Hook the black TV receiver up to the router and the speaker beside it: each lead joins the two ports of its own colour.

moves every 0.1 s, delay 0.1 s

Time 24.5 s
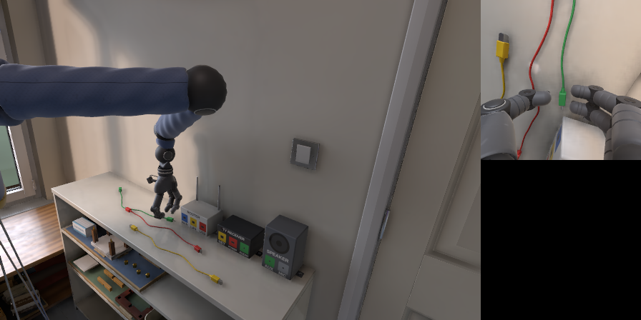C520 R433657502500600492537507593030t500473659i515525660m485526660e478518426

R499498500500500500500
R499498500
R499500500500499500500t500504499i500497500m500496499
R500506501500494500500t500505498i500497499
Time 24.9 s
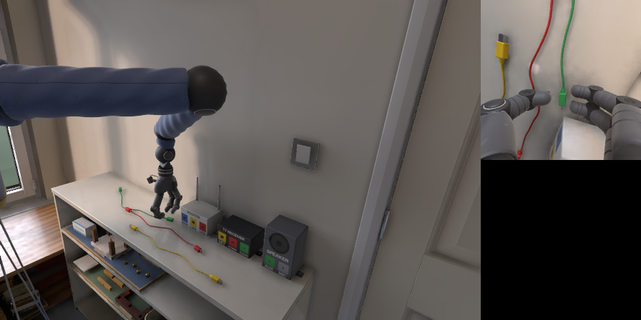C520 R433657502500600492537507593030t500473659i515525660m485526660e478518426

R502512501500489500500t500503500i500497500m500497500
R501514501500491500500t500504498i500496499m500496499
R500512500500496500500t500500501i500500501m500500501
R499506500t500503499i500497499m500496499
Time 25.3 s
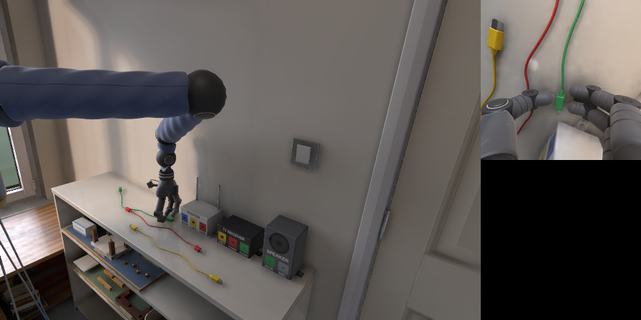C520 R434663503501600492526507596020t500478657i515521659m485521660e478521427

Rt500498501i500501500m500501500
Rt500499501i500501501m500500501
Rt500501500i500499501m500499500
Rt500505498i500496500m500496499
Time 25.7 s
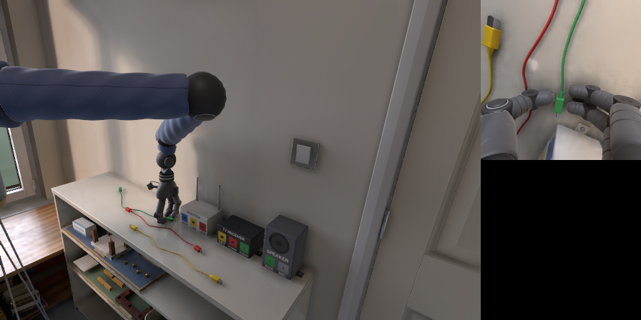C520 R434663503501600492526507596020t500477658i515520659m485520660e478522428

Rt500513493i500490496m500490495
Rt500519489i500484492m500484492
Rt500519489i500484491m500483491
Rt500518489i500486493m500482491
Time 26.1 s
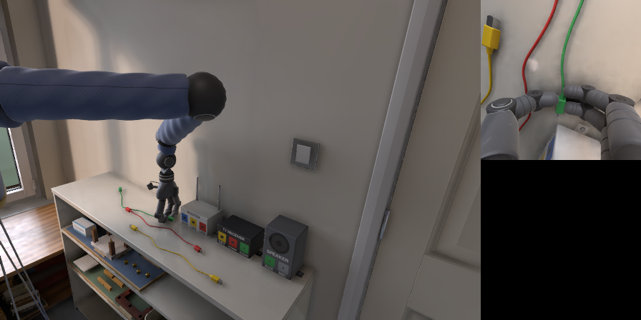C520 R434664503501600492526507596006t500485655i515512656m485516658e478522428

Rt500519489
Ri500486493m500480490
Rt500520488i500485493
Rt500520487i500485492m500479490
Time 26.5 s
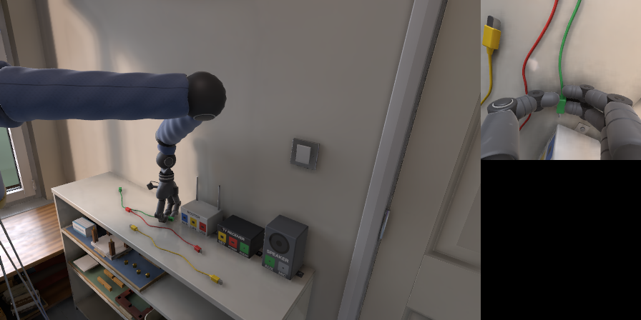C520 R434663503501600492526507596005t500486656i515511657m485516659e478522428

hold
Rt500521486i500484491m500478489
hold
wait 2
R496491496e501494496
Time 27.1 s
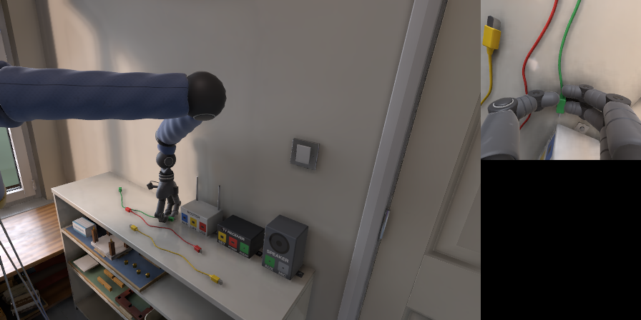C520 R434663503501600492526507596004t500486657i515510658m485516660e478522428

R494479491e501487492
R495465484500498499500t500521486i500485491e504477482
R500458477501494497500t500518488i500487493m500481490
R517463469502487494500t500519487i500486492m500480489
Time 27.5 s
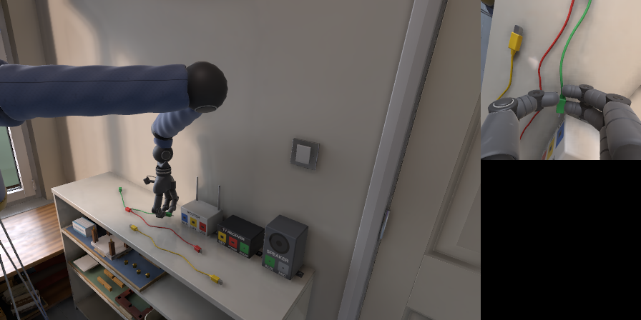C520 R433653498502600493524506597004t500486658i515511659m485516660e478516424

R534475463502480491500t500521485i500484490m500478488e507480452
R544482460503477489500e507484441
R545485460504476489500e506492431
R541489464504478492500t500522484i500483490m500477487e504500425
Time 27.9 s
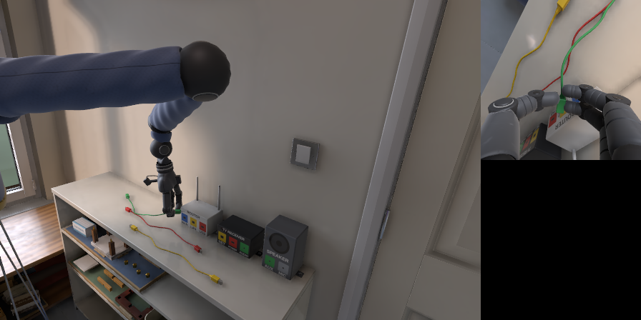C520 R448643482517599501495500600004t500486658i515510659m485515661e481506403

R537493468504481495500e500506424
R535496470504482497500e496507422
R535498471504482499500e491507423
R536500471503482500500e488513425
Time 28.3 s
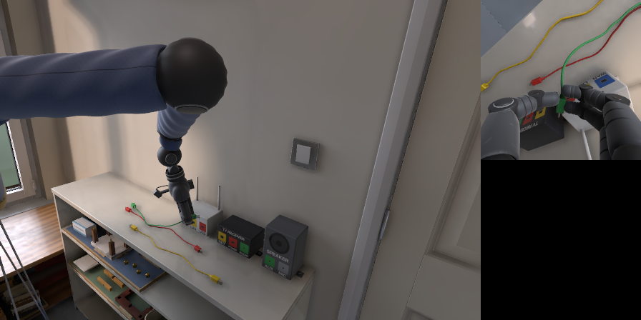C520 R465640468521597513466495594004t500486658i515510659m485515661e480507371

R539504469502480503500e485520428
R543508466501478506500e483523435
R546513463499477507500
R547516463497476508500
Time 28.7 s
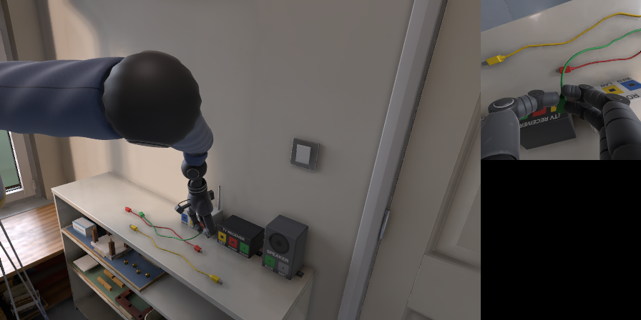C520 R482644453510598519440490580003t500486658i515509659m485515661e473513341

R546516466495476508500
R543517471495478507500e503514506
R533517481496484505500e505519511
R519516492497491503500
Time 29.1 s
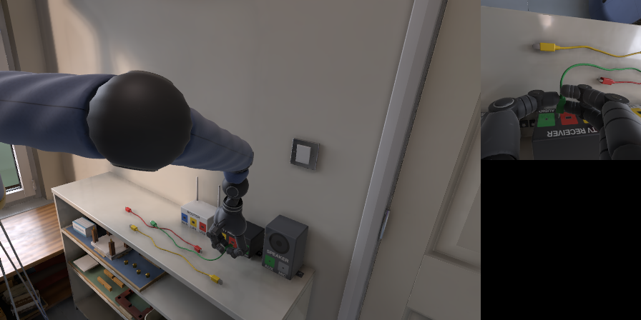C520 R501652439492599514419485557003t500486658i515508658m485515661e471519335

R509510500498496500500
Rt500522484i500491495m500474485
hold
R498498500
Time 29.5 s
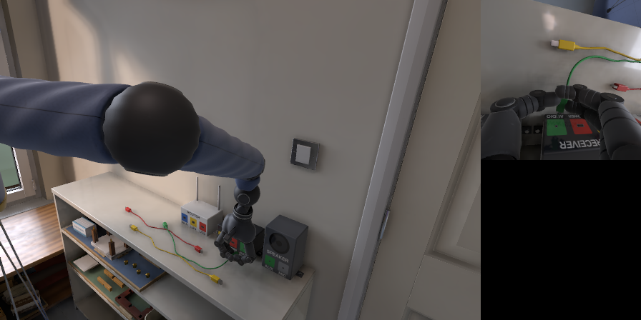C520 R505656438490599511416485552000t500489658i515501654m485517663e473522339

Rt500522484i500492495m500472484
hold
hold
R499498501
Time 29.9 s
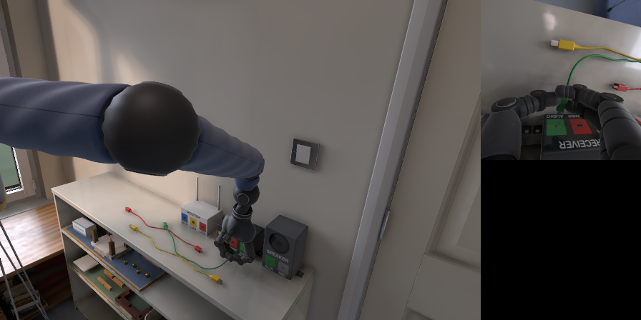C520 R505656438490599511416486552000t500489658i515500655m485518663e473522339

Rt500523483i500491494m500471483
hold
hold
Ri500490494m500470482
hold
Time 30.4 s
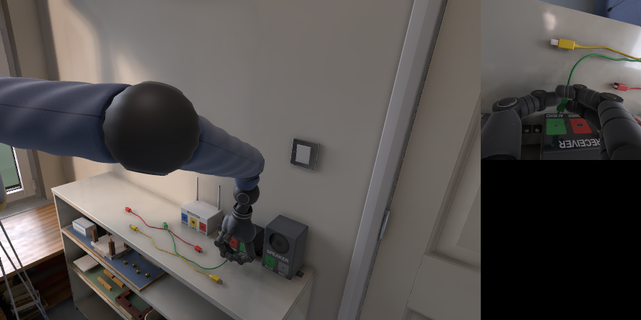C520 R505656438490599511416486552000t500490659i515500656m485518664e473522339

hold
R499498501498499498500
R500498501497498496500
R500498502496498496500
R500498501496498496500
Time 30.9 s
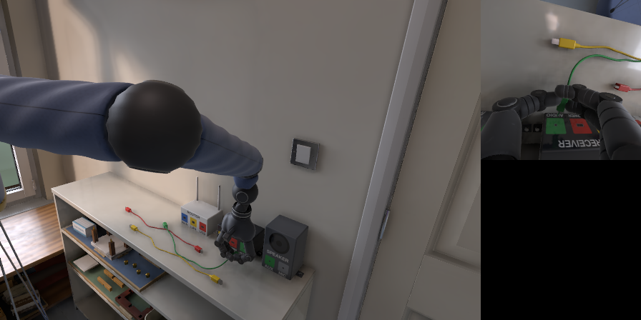C520 R505656438492599509415489551000t500490659i515500656m485518664e474521341

R500498501496498496500
R500498500496498496500e503505507
R499498501497497496500
R499499501497497496500
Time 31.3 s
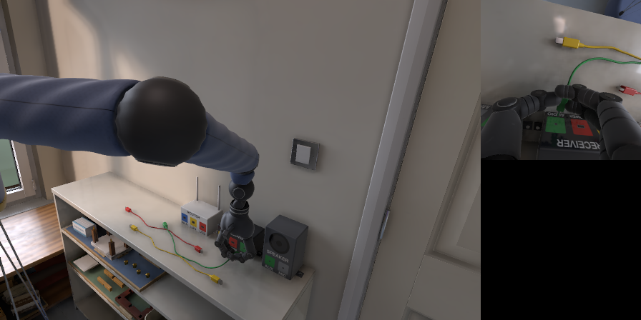C520 R506656439498600503413497549000t500490659i515500656m485518664e475521344

R500498501496498496500
R500497502496498496500
R500498502497498496500
R500499501497498496500
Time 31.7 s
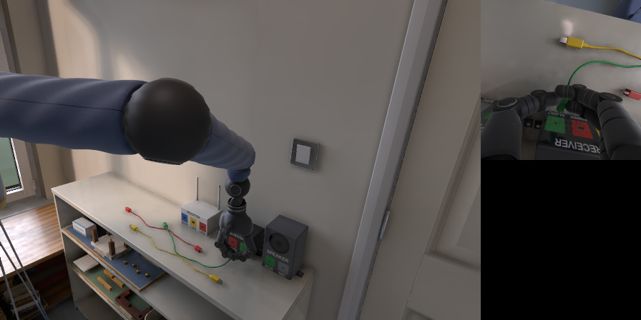C520 R507656439503600498411504546000t500490659i515500656m485518664e476521348

R500498500496498496500
R500498501496498496500
R500498502496498496500
R500498501496498496500
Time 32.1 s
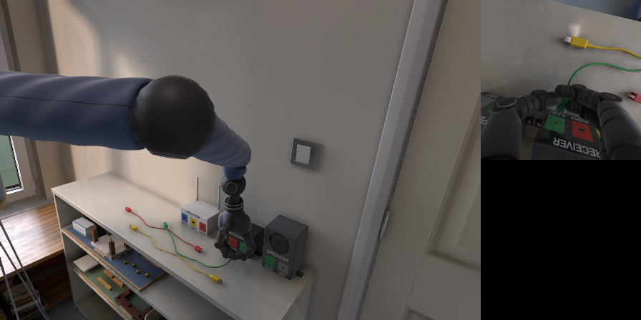C520 R507656439509599493410511543000t500490659i515500656m485518664e477520352

R499498501497498496500
R499498501497498496500
R500498501496498496500
R500498502497498496500
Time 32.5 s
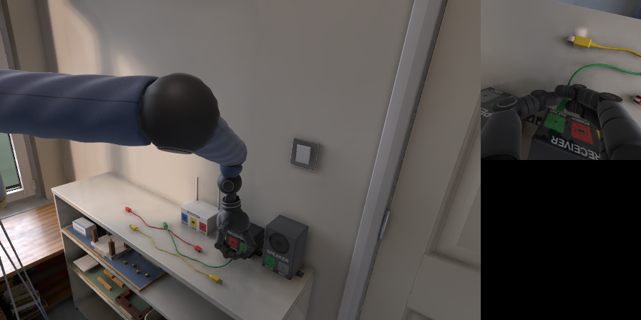C520 R508656440515598488410518539000t500490659i515500656m485518664e479520356

R501499503
R501499503
R502498504
R502498505
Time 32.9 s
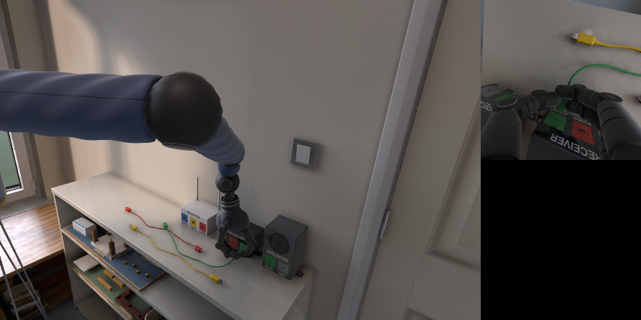C520 R509656441518597486410522537000t500490659i515500656m485518664e479519359

R502498505
R502498505
R503497507
R503498507i500490493m500468481
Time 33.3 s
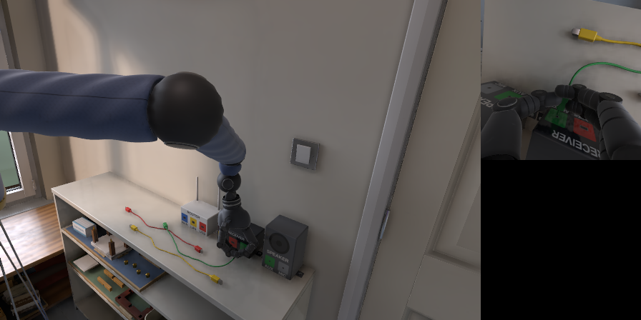C520 R510656442518597486410522537000t500490659i515500656m485519664e480520362

R503498507
R503498508
R502498506m500468479
R502498505t500516491m500473480
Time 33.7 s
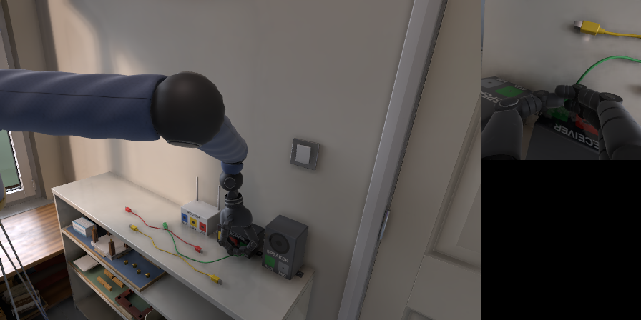C520 R512656445518597486410522537000t500496653i515501654m485513666e480520364

R502497504m500478481
R502497505t500513494
R503498507m500478480
R504498508t500513493i500486495
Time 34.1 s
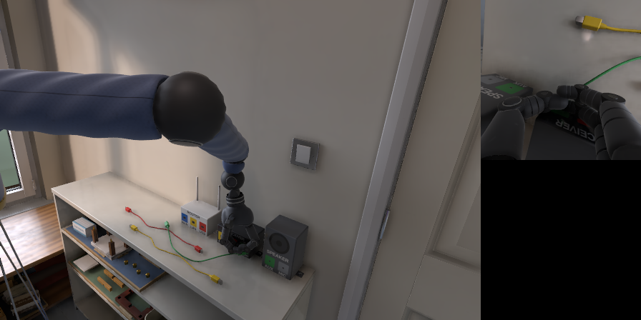C520 R513656446518597486410522537000t500500651i515503654m485509665e480520365

R505498510
R506498511m500477480
R499499500500500500500
R499498500
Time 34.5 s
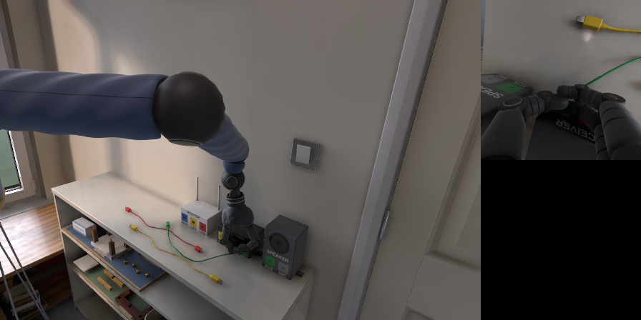C520 R513656446518597485409522536000t500500651i515503654m485509665e481520366

hold
R499497503500501499500
hold
hold
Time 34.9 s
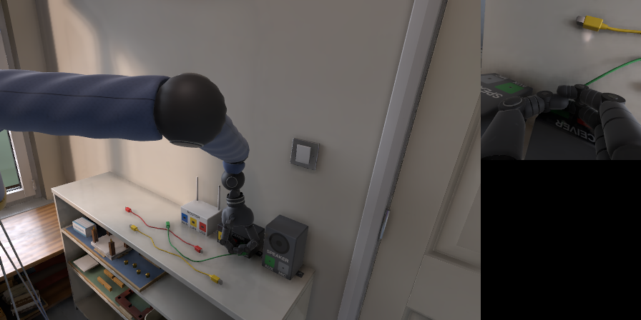C520 R513656446518597485409522536000t500500651i515503654m485509665e481520365

R499497502
R498497501
hold
hold
hold
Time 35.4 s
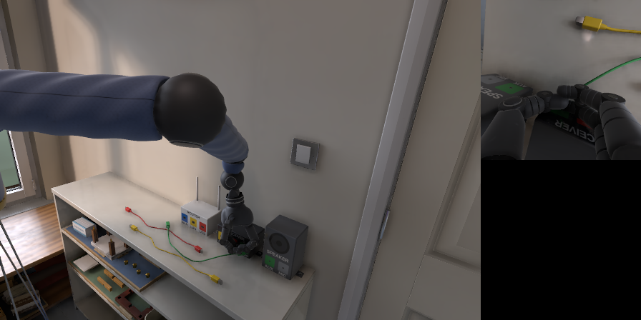C520 R512656446518597485410522536000t500500652i515503654m485509666e480520365

R498498501
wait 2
Rt500502501i500495501m500489490
Rt500496503i500501503m500495492
Rt500486505i500511504m500506495
Rt500480506i500517505m500513496
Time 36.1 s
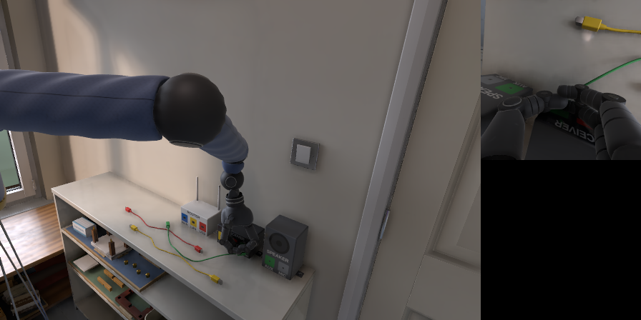C520 R512656446518597485410522537000t500498653i515503655m485510666e480520365

Rt500482504i500517504m500512496
Rt500490502i500510502m500510498
Rm500504499
Rm500501500
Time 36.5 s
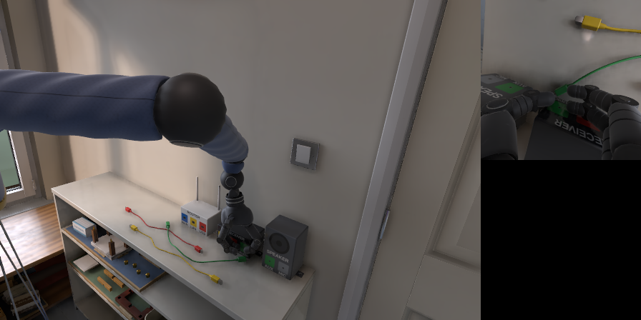C520 R512656446518597485410522537020t500478658i515520660m485522660e480520365

R498498498m500499500
R492496490
R487494483
R489495486
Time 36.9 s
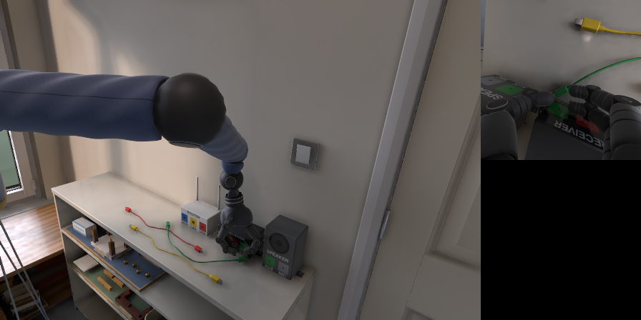C520 R511655444518597485410522537022t500477659i515521660m485522660e480520363

hold
hold
hold
hold
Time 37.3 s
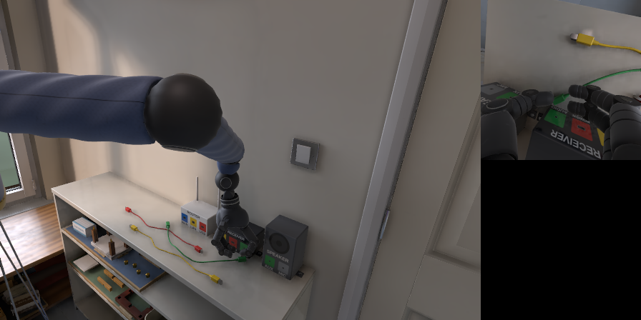C520 R509655441518597486410522537022t500477659i515521660m485522659e479520359

hold
R499497498
R499497497
hold
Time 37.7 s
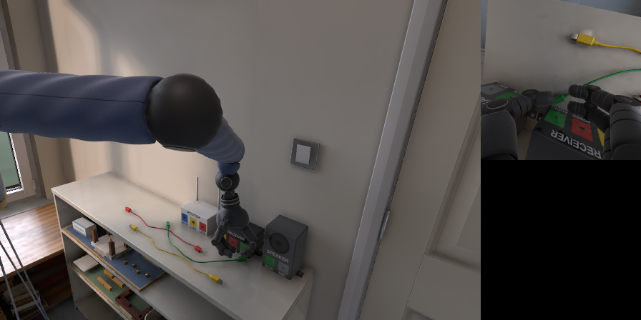C520 R509654441518597485410522537022t500477659i515521660m485522659e479520359

R498498499
hold
hold
R498499500501504501500t500496500i500504500m500504501
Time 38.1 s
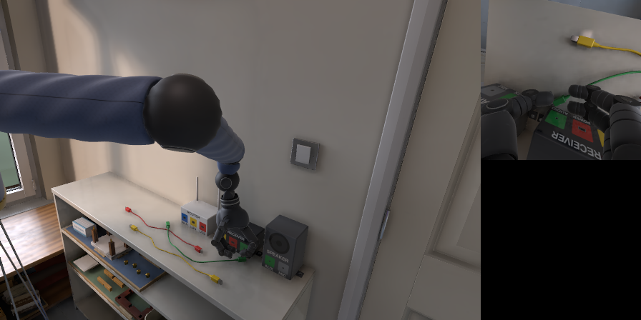C520 R509654440518597485410522537022t500477659i515521660m485522659e479520358

R497500500503509502500
R496502500504514502500e499502495
R494503500505519502500m500501500
R494503501506522503500
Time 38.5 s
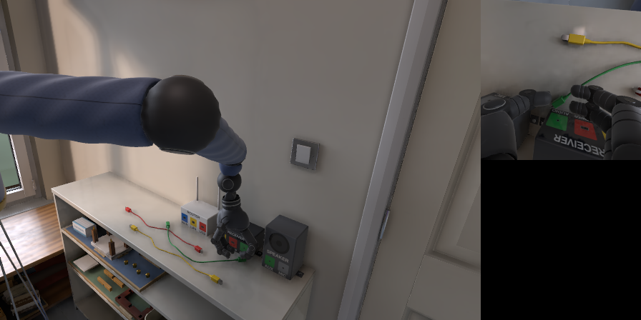C520 R508656440514598487416518551029t500473659i515525660m485525660e479521357

R493503500507524503500
R493503499507523502500
R494503499507520501500
R496507500505513500500
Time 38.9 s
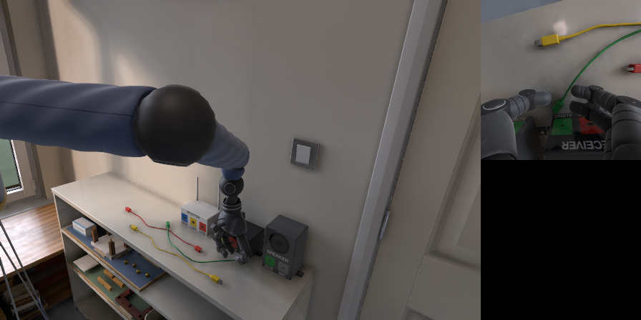C520 R505657441507600494438509578030t500473659i515525660m485525660e478524352

R497512499502507500500e500505499
R498511499501504500500
R498507495500505500500
R498503487500510500500
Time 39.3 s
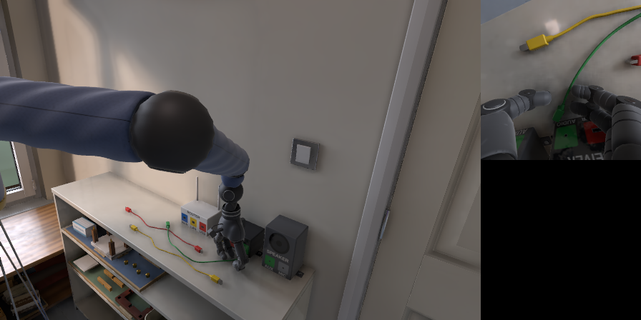C520 R504662440506600496448507585030t500473659i515525660m485525660e477526350

R497499481500515500500
R496498476500519500500
R495498476500520500500
R495495480500517500500
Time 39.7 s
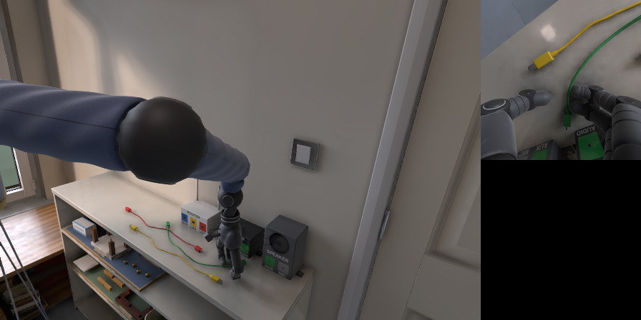C520 R503663431505600494469507595030t500473659i515525660m485526660e475527344

R497491487500514500500
R503485498500513500500
R508482505500512501500
R510487508499510501500e505493511
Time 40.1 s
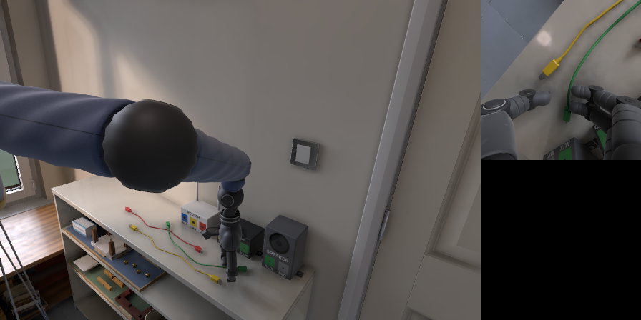C520 R504659428504600494490506599030t500473659i515525660m485526660e473527338

R508493506499508500500
R504496503500505500500
hold
R499498500
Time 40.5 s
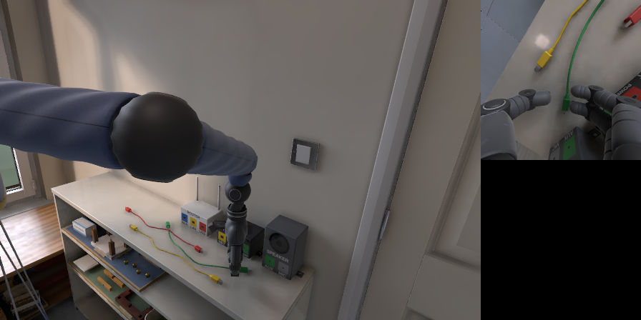C520 R507657429502600494501506600030t500473659i515525660m485526660e474525341

hold
hold
hold
hold
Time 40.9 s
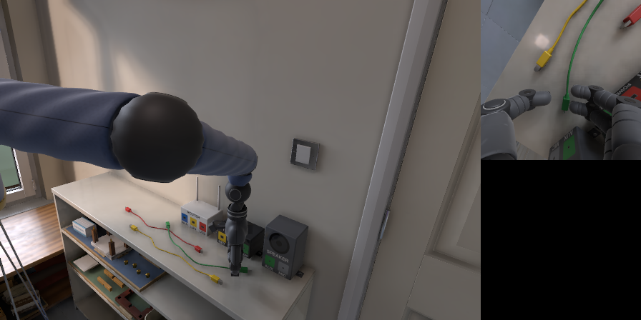C520 R507657430502600494500506600030t500473659i515525660m485526660e474525342

R498499501
hold
hold
hold
R503502502502495498500
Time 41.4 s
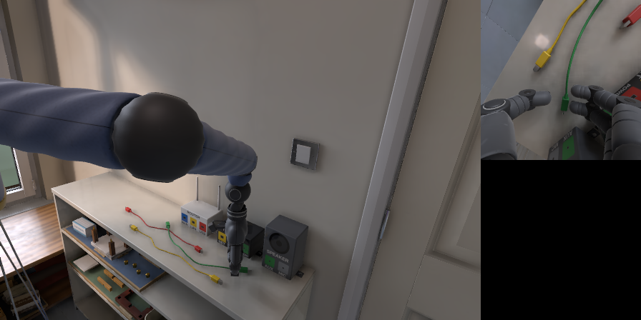C520 R507657430503600494500506600030t500473659i515525660m485526660e474525342

R507506505504491497500t500503500i500497500m500497500
R508509505505491497500t500505499i500497499m500497499
R506510504504493498500t500503500i500497500m500497500
R502510502502496498500t500504498i500496499m500496499
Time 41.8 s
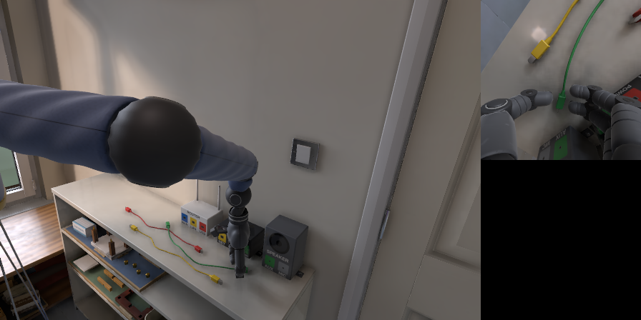C520 R510660432506600499489502599024t500476658i515523660m485523660e474527340

R500508501t500509496i500493497m500493497
R499504501500500500500t500499501i500501501m500501501
R499500500m500503501
hold
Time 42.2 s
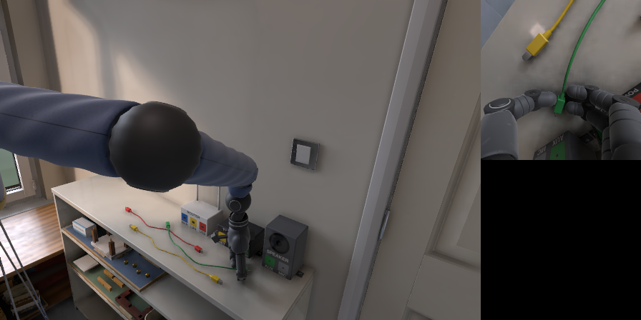C520 R511664432507600500487501599016t500480657i515519659m485519659e474528340

Rt500499500i500501501m500500501
Rt500501500i500500501
Rt500503500m500499500
Rt500501500
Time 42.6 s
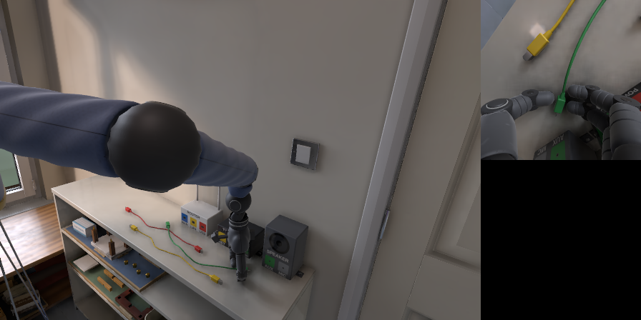C520 R511664432507600501487500599020t500478658i515520659m485520660e474528340

Rt500504500i500497501m500496500
Rt500504500i500496501m500495500
Rt500504500i500496501m500495500
Rt500503500i500495500m500495500
Rt500503500i500495500m500495500
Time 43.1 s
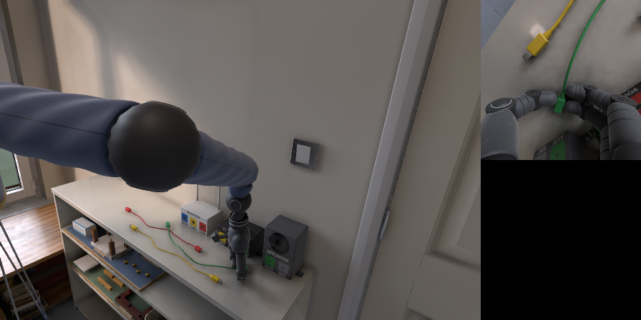C520 R511663432507600500487500599011t500483658i515516660m485516660e474528340

Rt500498500i500495500m500500499
Ri500495500m500501499
Ri500495500
Ri500495500
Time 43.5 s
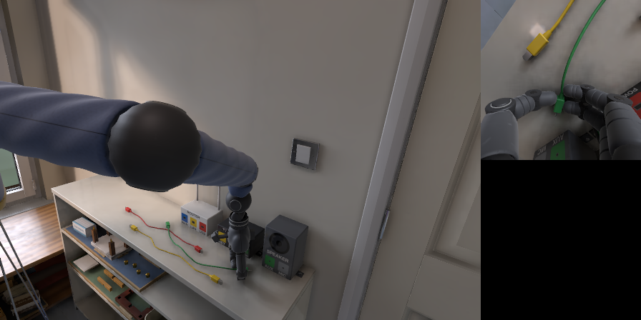C520 R511663432507600500487500599009t500481659i515512660m485515660e474528340

Ri500495500
Ri500495500
Rt500506498i500497499m500497499
Rt500515492i500491494m500489495
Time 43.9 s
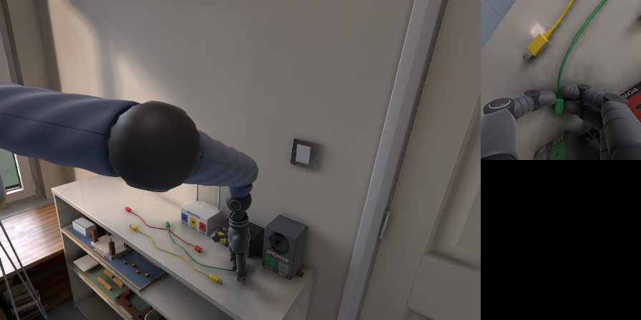C520 R511663432507600500487500599008t500480659i515508660m485515660e474528340

Rt500523486i500484489m500482490
Rt500523485i500483488m500482489
Rt500519488i500485491m500484492
Rt500517490i500487493m500486493
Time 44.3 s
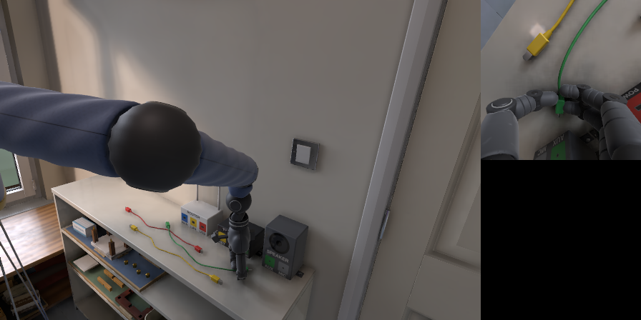C520 R511664432507600500487501599003t500484658i515507659m485514659e474528340

hold
hold
hold
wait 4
R499490500
